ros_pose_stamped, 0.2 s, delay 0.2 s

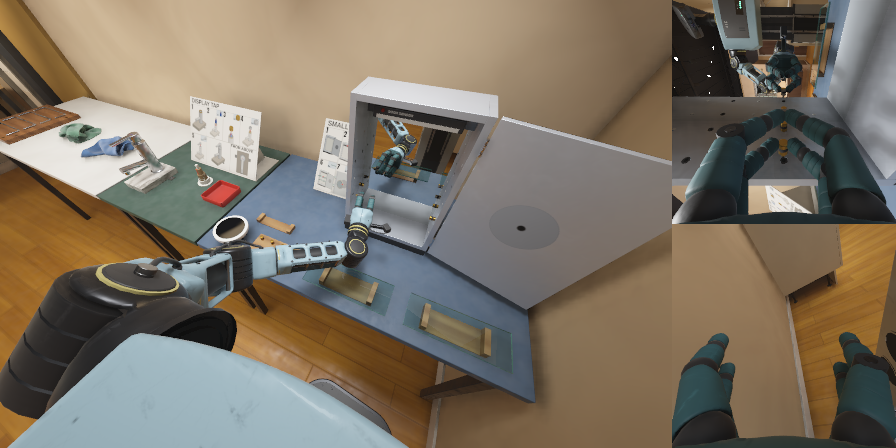R -76 -239 616, -89 -22 -40, -1 89 -46, 112, tips 19 -66 131, 19 66 131, -19 66 131, -19 -66 131. L 649 225 965, 97 26 0, 0 0 -100, 0, tips 19 7 130, 19 -6 130, -19 -13 132, -19 11 131. Base. Camera 120 39 1479, 56 33 -76, 50 -87 0
right_pose: {position: {x: -0.0760, y: -0.2390, z: 0.6160}, orientation: {x: -0.119, y: -0.829, z: 0.205, w: 0.507}}
right_gripper: {position: 0.1117}
right_thumb: {thumb_x: 0.0186, thumb_y: -0.0659, thumb_z: 0.1312}
right_index: {index_x: 0.0186, index_y: 0.0657, index_z: 0.1312}
right_middle: {middle_x: -0.0186, middle_y: 0.0657, middle_z: 0.1312}
right_ring: {ring_x: -0.0186, ring_y: -0.0657, ring_z: 0.1312}
left_pose: {position: {x: 0.6486, y: 0.2251, z: 0.9652}, orientation: {x: -0.561, y: 0.432, z: -0.429, w: 0.560}}
left_gripper: {position: 0.0000}
left_thumb: {thumb_x: 0.0186, thumb_y: 0.0072, thumb_z: 0.1304}
left_index: {index_x: 0.0186, index_y: -0.0062, index_z: 0.1302}
left_middle: {middle_x: -0.0186, middle_y: -0.0127, middle_z: 0.1316}
left_ring: {ring_x: -0.0186, ring_y: 0.0112, ring_z: 0.1314}
base: {forward: 0.0000, left: 0.0000, turn_left: 0.000}

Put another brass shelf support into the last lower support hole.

right_pose: {position: {x: -0.0760, y: -0.2388, z: 0.6161}, orientation: {x: -0.119, y: -0.829, z: 0.205, w: 0.506}}
left_pose: {position: {x: 0.6467, y: 0.2393, z: 0.9646}, orientation: {x: -0.561, y: 0.432, z: -0.429, w: 0.561}}
left_thumb: {thumb_x: 0.0186, thumb_y: 0.0057, thumb_z: 0.1299}
left_index: {index_x: 0.0186, index_y: -0.0038, index_z: 0.1292}
left_middle: {middle_x: -0.0186, middle_y: -0.0061, middle_z: 0.1292}
left_ring: {ring_x: -0.0186, ring_y: 0.0048, ring_z: 0.1291}
